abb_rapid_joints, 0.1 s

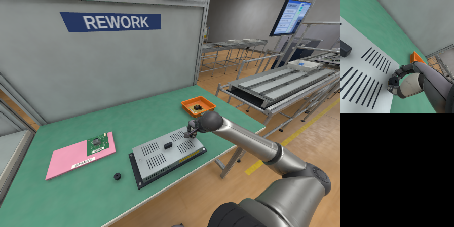R joints 143 101 51 133 -115 -82 49, 404 -312 863, -1 0 -100, 96 -27 -1, 18, tips 12 25 104, 20 55 105, 5 55 105, -9 35 47. Torso joints 622. Base. Camera 125 -42 1306, 68 -36 -63, -47 -88 0
MoveAbsJ [142.8,100.6,51.4,133.0,-114.8,-82.5,49.3], vmax, fine, tool0;
g_MoveTo 18.1;
Set_thumb [12.1,24.6,104.5];
Set_index [20.0,55.2,105.1];
Set_middle [5.3,55.4,105.0];
Set_ring [-8.7,35.5,47.3];
Set_torso [622.1];
Set_base [0.0,0.0,0.0];

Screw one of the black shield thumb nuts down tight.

MoveAbsJ [140.6,86.0,48.4,132.8,-118.5,-96.4,90.9], vmax, fine, tool0;
g_MoveTo 3.1;
Set_thumb [14.4,41.2,99.5];
Set_index [19.0,48.0,103.4];
Set_middle [5.1,48.8,102.6];
Set_ring [-8.6,35.5,47.3];
Set_base [-0.1,0.0,0.0];
